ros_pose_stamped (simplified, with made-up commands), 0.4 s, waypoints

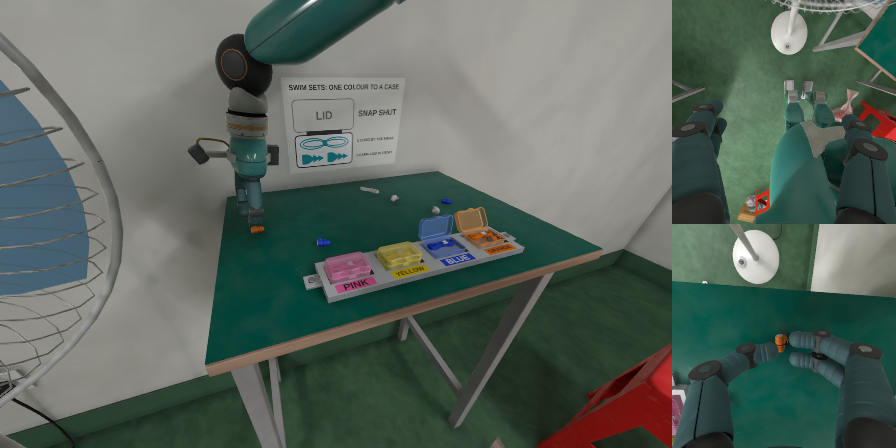R 550 -226 28, 7 11 -99, 94 -34 3, 10, tips 0 -14 130, 12 13 131, -12 13 131. L 259 169 317, 0 0 -100, 0 -100 0, 126, tips 0 75 145, 12 -74 147, -12 -74 147. Base. Head -45 31. Camera 171 -64 246, 61 -61 -51, -71 -71 0
right_pose: {position: {x: 0.5497, y: -0.2258, z: 0.0281}, orientation: {x: -0.816, y: -0.574, z: -0.061, w: 0.027}}
right_gripper: {position: 0.0100}
right_thumb: {thumb_x: 0.0000, thumb_y: -0.0142, thumb_z: 0.1297}
right_index: {index_x: 0.0115, index_y: 0.0130, index_z: 0.1310}
right_middle: {middle_x: -0.0115, middle_y: 0.0129, middle_z: 0.1308}
left_pose: {position: {x: 0.2587, y: 0.1694, z: 0.3172}, orientation: {x: 1.000, y: 0.002, z: -0.002, w: 0.000}}
left_gripper: {position: 0.1261}
left_thumb: {thumb_x: 0.0000, thumb_y: 0.0751, thumb_z: 0.1454}
left_index: {index_x: 0.0115, index_y: -0.0741, index_z: 0.1465}
left_middle: {middle_x: -0.0115, middle_y: -0.0741, middle_z: 0.1465}
base: {forward: 0.0000, left: 0.0000, turn_left: 0.000}
head: {pan: -0.786, tilt: 0.540}

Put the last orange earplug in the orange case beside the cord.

right_pose: {position: {x: 0.5441, y: -0.2257, z: 0.0129}, orientation: {x: -0.793, y: -0.605, z: -0.063, w: 0.034}}
right_gripper: {position: 0.0208}
right_thumb: {thumb_x: 0.0000, thumb_y: -0.0192, thumb_z: 0.1297}
right_index: {index_x: 0.0115, index_y: 0.0190, index_z: 0.1310}
right_middle: {middle_x: -0.0115, middle_y: 0.0189, middle_z: 0.1308}
left_pose: {position: {x: 0.2587, y: 0.1694, z: 0.3171}, orientation: {x: 1.000, y: 0.002, z: -0.002, w: 0.000}}
base: {forward: -0.0001, left: 0.0000, turn_left: 0.000}
